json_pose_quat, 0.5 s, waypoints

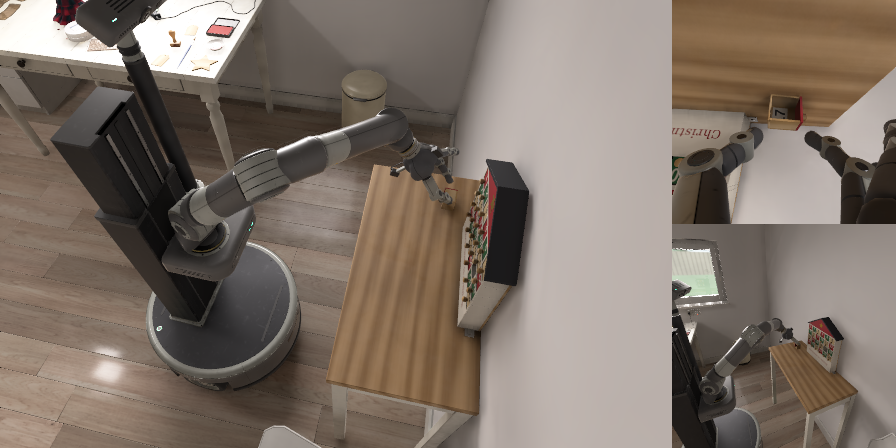R 745 268 73, 69 3 -72, -4 100 0, 56, tips 0 -40 176, 30 124 157, 0 39 178, -30 125 157. Base. Camera 627 -616 1050, -14 56 -81, 97 24 -1
{"arm": {"position": [0.745, 0.268, 0.073], "rotation": [0.373, -0.018, 0.928, 0.007], "gripper": 0.056, "thumb": [0.000, -0.040, 0.176], "index": [0.030, 0.124, 0.157], "middle": [0.000, 0.039, 0.178], "ring": [-0.030, 0.125, 0.157]}, "base": [0.000, 0.000, 0.000]}

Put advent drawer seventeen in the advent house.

{"arm": {"position": [0.744, 0.268, 0.051], "rotation": [0.373, -0.014, 0.928, 0.005], "thumb": [0.000, -0.041, 0.176]}}
